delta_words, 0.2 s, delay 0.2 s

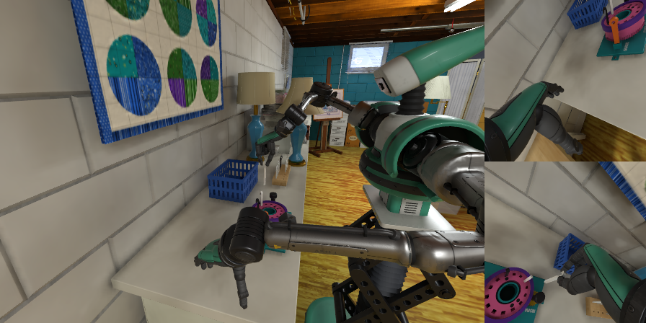R 86 299 825, -2 100 2, -88 -2 48, 1, tips 15 35 124, 16 56 126, 7 45 62, -11 42 56, -22 42 51. L -37 411 370, -1 100 -1, 56 -1 -83, 96, tips 15 17 120, 21 -111 122, 4 -112 123, -12 -112 118, -28 -109 99. Base. Camera 548, 0 34 94, 100 1 0

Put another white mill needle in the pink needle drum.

R left 23 down 37 near 59 cw 2 close 1t502512496i502488496r500500500l500500500 L right 1 tipaway 0t500500500m501500500r500500500l500500500 B500500500
